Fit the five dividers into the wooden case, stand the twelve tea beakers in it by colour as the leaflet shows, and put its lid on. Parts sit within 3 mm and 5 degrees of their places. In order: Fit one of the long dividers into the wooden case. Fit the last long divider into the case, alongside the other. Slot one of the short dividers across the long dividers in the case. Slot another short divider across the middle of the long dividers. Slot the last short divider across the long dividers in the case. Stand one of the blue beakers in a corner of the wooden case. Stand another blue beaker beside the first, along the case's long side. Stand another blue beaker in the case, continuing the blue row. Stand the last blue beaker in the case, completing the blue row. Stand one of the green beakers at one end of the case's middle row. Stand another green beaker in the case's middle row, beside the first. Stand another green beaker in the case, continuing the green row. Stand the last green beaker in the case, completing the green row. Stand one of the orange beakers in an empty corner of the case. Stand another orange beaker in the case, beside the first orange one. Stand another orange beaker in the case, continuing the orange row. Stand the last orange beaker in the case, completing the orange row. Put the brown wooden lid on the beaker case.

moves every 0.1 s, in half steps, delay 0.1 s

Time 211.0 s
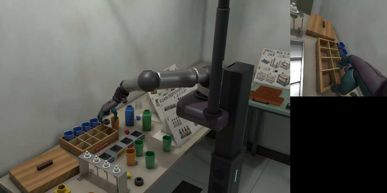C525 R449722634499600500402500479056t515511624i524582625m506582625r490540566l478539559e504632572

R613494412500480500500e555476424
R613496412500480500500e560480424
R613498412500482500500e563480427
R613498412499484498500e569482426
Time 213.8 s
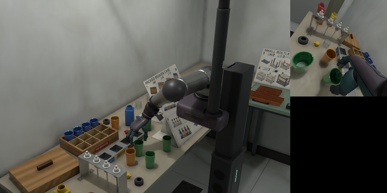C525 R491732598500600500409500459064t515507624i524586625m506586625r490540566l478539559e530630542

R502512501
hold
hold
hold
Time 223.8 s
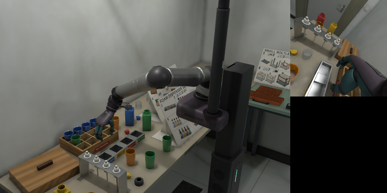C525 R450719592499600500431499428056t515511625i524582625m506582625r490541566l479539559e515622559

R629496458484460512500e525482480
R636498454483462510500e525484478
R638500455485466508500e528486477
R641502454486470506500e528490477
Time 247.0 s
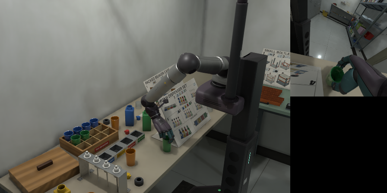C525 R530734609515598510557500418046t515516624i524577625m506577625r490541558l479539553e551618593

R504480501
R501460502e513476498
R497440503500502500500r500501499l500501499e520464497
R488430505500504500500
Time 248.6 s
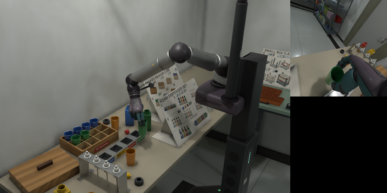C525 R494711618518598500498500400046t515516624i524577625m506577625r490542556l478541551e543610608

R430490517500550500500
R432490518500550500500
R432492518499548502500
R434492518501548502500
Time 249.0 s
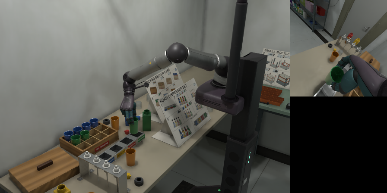C525 R482710620518598494469500405046t515516624i524577625m506577625r490542556l478541551e540611612

R434492518501550502500
R434492518502550501500
R432494518499550502500
R430494517499548502500t502516497r499501499l500501500
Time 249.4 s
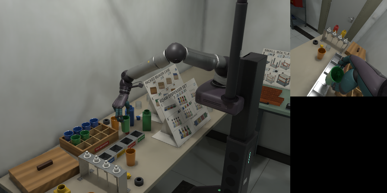C525 R470709623515598490443501418046t515516624i524577625m506577625r490542556l478541551e539612614

R430494519499548502500
R430494519500548500500e492522500
R428494519499550502500
R426496518501550502500
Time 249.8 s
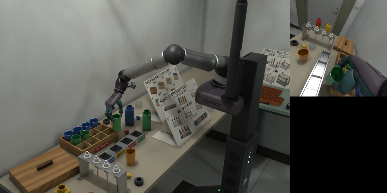C525 R457709626512598486423500437046t516517624i524577625m506577625r489543556l478542551e537614616

R424496519501550502500
R419496520502548501500
R410494524500548500500
R403496524499548502500
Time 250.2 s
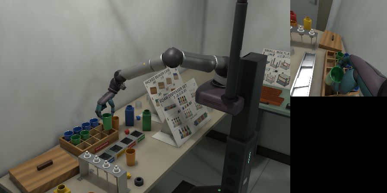C525 R443709629508598484408501461046t516517624i524577625m506577625r489543556l478542551e535619616

R408496523499544502500
R419496520501538502500
R437496517501528502500
R455496512501518502500
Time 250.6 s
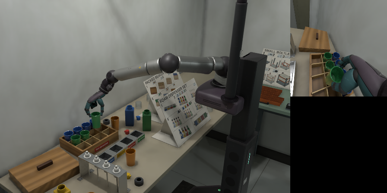C525 R428708633503598482401501485046t516517624i524577625m506577625r489543556l478542551e531627619

R475498507
hold
R500498500500502500500
hold
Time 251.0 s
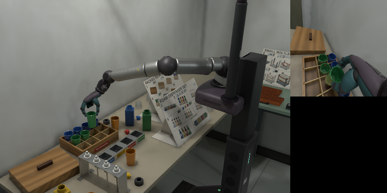C525 R423708634502598483400500491046t516517624i524577625m506577625r489543556l478542551e530632622

hold
hold
R506514502501500502500
R508534502504500501500
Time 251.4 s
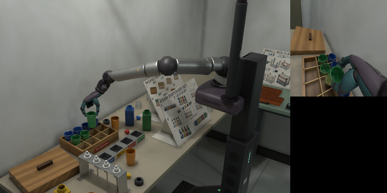C525 R423708634502598483400500491046t516517624i524577625m506577625r489543556l478542551e530632622

R508558500
R506570500
R506578502
R506578502
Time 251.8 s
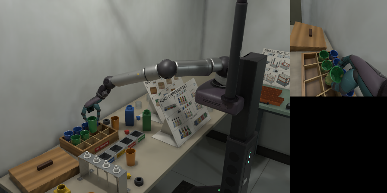C525 R423718634502599484400500491046t516517624i524577625m506577625r489543556l478542551e529636622

R504570501
R504558499
R502540501
R504526501
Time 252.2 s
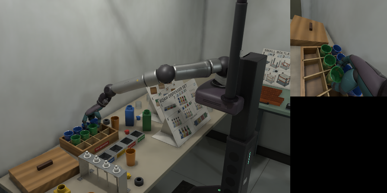C525 R423730634502599484400500491046t516517624i524577625m506577625r489543556l478542551e528644624

R504514501
hold
hold
Rt500512498i499494499m500494498
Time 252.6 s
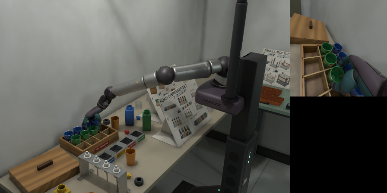C525 R423733634502599484400500491046t516516624i524577625m507577625r489543556l478542551e528646625

Rt500504500i500498500m500498500
Rt500499500i500501500m500501500
Rt500497500i500503500m500503500
Rt500496500i500505500m500505500
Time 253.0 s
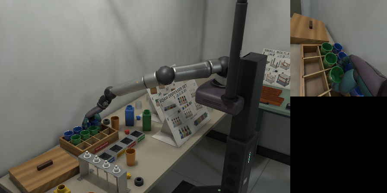C525 R423733634502599484400500491049t516515624i524579625m507578625r489543556l478542551e528646625

hold
Ri500501500
hold
hold
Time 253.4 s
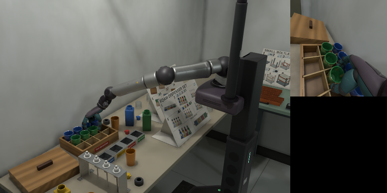C525 R423733634502599484400500491056t516511624i524582625m507582625r489543556l478542551e528647625

hold
R504494499
R504480499
R504456501
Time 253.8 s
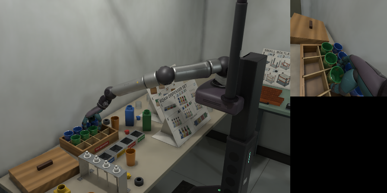C525 R423733634502599484400500491056t516511624i524582625m507582625r489543556l478542551e528646625

R508420507r500499502l500499501
R514390515r501497503l501498505
R524372526t499500500r500499505l501499503
R533370537502502501500r500499503l501499505
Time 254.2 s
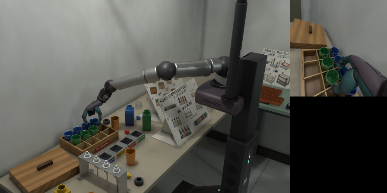C525 R424720636501599484400500491056t516511624i524582625m507582625r490541558l478540554e529639623

R544378555r500501504l501499504e522412483
R554388564501502502500r500501504e524414488
R563400577l500500502e524420497
R569410585501502502500r500500502e524420505
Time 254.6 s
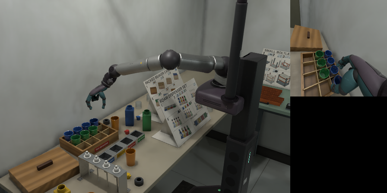C525 R431700645500599485400499493056t515511624i524582625m507582625r490542564l479539558e532623619

R573422592501504502500l500500501e524426511
R578432596r500499501
R581442601502504501500
R584450604502504501500r500499501
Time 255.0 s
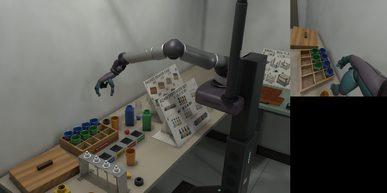C525 R443687660498599486400497495056t515511624i524582625m507582625r490541565l478539559e537609621

R586456604503506503500
R586462606503506503500e514456531
R588466607503506503500e511464534
R587472609503506503500e507470540
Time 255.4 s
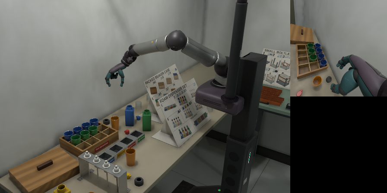C525 R457680678496599487400495498056t515511624i524582625m507582625r490540566l478539559e540599626

R589476609503506503500e506472545
R589480609503506503500e504474549
R589484609503506503500e501480554
R589486609503506505500e500484558
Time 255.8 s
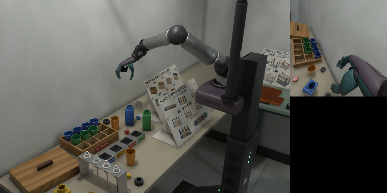C525 R471676696493599489400493501056t515511624i524582625m507582625r490540566l478539559e542594633

R589488609503506505500e499488562
R589490609503506505500e497492566
R589492609503508503500e496494570
R589494609503508503500e497498574
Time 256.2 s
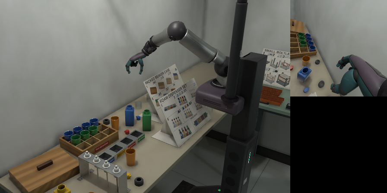C525 R485674715490599491401490505056t515511624i524582625m507582625r490540566l478539559e542591643

R589496609505508504500e498502579
R589498609505506506500e499508583
R591498610505506506500e500512587
R590498612503506503500
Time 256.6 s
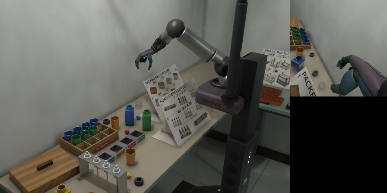C525 R499674733487599494401488509056t515511624i524582625m507582625r490540566l478539559e541591656

R588498611503508503500
R589498609503508503500
R589500609505508506500
R589500609e520526597
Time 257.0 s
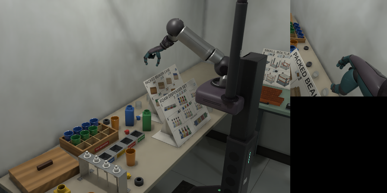C525 R514674752485599497402486512056t515511624i524582625m507582625r490540566l478539559e543593671

R589500609505506504500e525530601
R589500609503506503500e529534600
R590504607503506503500e537536602
R590510607503506503500e543540602
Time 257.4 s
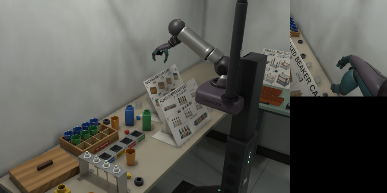C525 R528674771483599500403483515056t515511624i524582625m507582625r490540566l478539559e547598688

R588518607503506503500e548546601
R586524606503506503500
R584534604503506503500
R581546601503504503500
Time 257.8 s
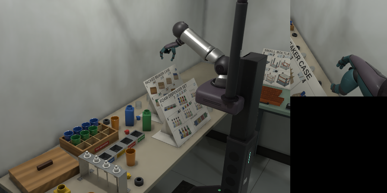C525 R542677789482598501403482518056t515511624i524582625m507582625r490540566l478539559e554605705

R577562593503504503500
R570578587503504503500
R560596574
R549610560
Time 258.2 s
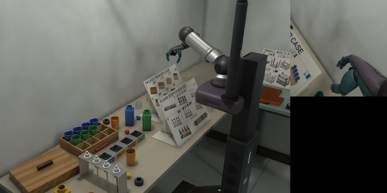C525 R555688805480598503404480520056t515511624i524582625m507582625r490540566l478539559e566616720

R536622540
R524626526504502501500
R513618512
R505602504
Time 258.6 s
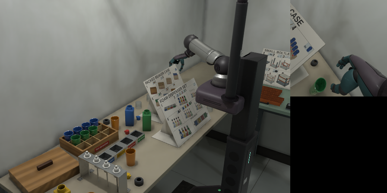C525 R561709813480598504404480521056t515511624i524582625m507582625r490540566l478539559e575631730

R502576499
R499552496
R501528496500500500500
hold
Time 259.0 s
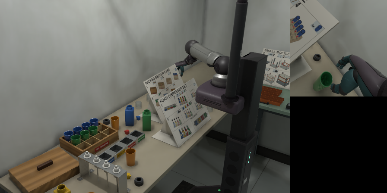C525 R561722813480598504404479521056t515511624i524582625m507582625r490540566l478539559e578640732

hold
hold
hold
hold
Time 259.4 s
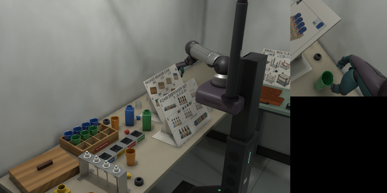C525 R561723813480598504404479521056t515511624i524582625m507582625r490540566l478539559e578641732

R499498496
hold
hold
R499496496
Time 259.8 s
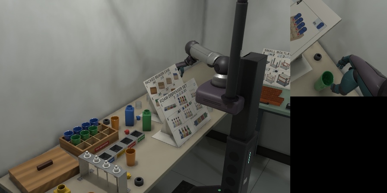C525 R561723813480598504404479521056t515511624i524582625m507582625r490540566l478539559e578641732

hold
hold
hold
R501508490t500496500i500504500m500504500
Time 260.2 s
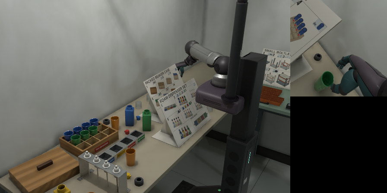C525 R561722813480598504404479521056t515511624i524582625m507582625r490540566l478539559e578641732

R501520482
R500536477
R500546479
R500548485i500501500
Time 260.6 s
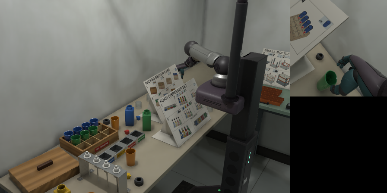C525 R561726811480598504404479521063t515508624i524586625m507586625r490540566l478539559e576641731

R500546492
R501534496
R501524498
R501512498
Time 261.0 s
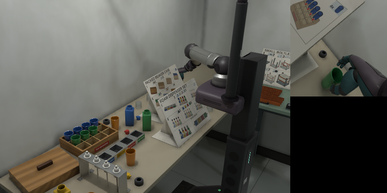C525 R561734809480598504404479521064t515507624i524586625m507586625r490540566l478539559e577646731

R501504498
hold
hold
Rt500505500i500495500m500495500
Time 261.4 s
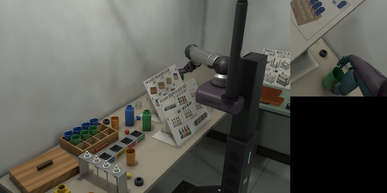C525 R561735810480598504404479521064t515507624i524586625m507586625r490540566l478539559e578647732

hold
Rt500505500i500495500m500495500
Rt500504500i500495500m500495500
Rt500504500i500495500m500495500
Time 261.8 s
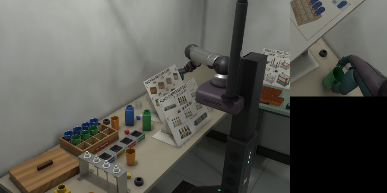C525 R561735810480598504404479521054t515512624i524581625m507580625r490540566l478539559e578647732

Rt500504500i500495500m500495500
Rt500499500i500495500m500499500
Rt500504500i500499500m500498499
Rt501511499i499497500m500496499r500500498l501500498
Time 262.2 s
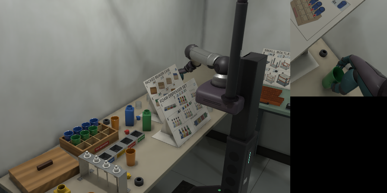C525 R561735810480598504404479521050t515512624i524576625m507577626r490540566l478539559e578647732

Rt501517498i499495499m499493498r500500497
Rt501517498i499493499r500500497l501500497
Rt501517498i500491499m500491498r500500497
Rm500491498r500500497l500500498
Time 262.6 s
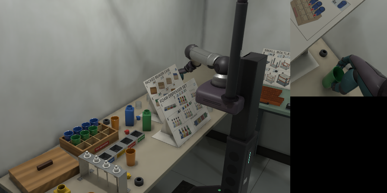C525 R561735810480598504404479521047t515515624i523577625m506577625r490540563l479539557e578647732

Rr500500497l500500498
Rt501517497r500500497l500500498
hold
R501496496r500501497l500501498
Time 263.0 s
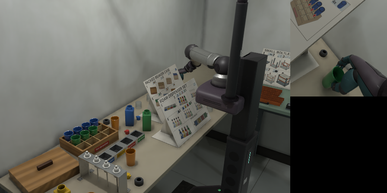C525 R561735810480598504404479521046t515515624i524576626m506576625r490540559l479539554e578647732

R501478496e490494497
R501456498
R501416498r500501499l500501499
R501384498
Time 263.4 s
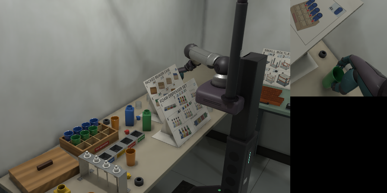C525 R561731810480598504404479521046t515515624i524576626m506576625r490541557l478540552e576646731

R501362496
R501354498r499501499l500501499
R499354496
R499354498
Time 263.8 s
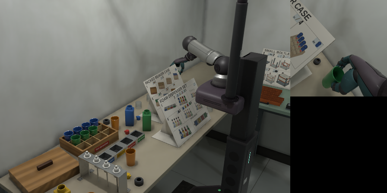C525 R561709810480598505404479521046t515515624i524576626m506576625r490542556l478542551e573633729

R498354493
R493354488
R484358477
R473364463500498500500e472426452
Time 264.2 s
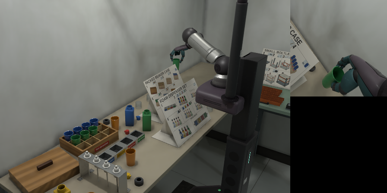C525 R560685809480598504404479521046t515515624i524576626m506576625r490542556l478542551e571619725

R459380442
R445396426
R429422406500496500500
R422446396
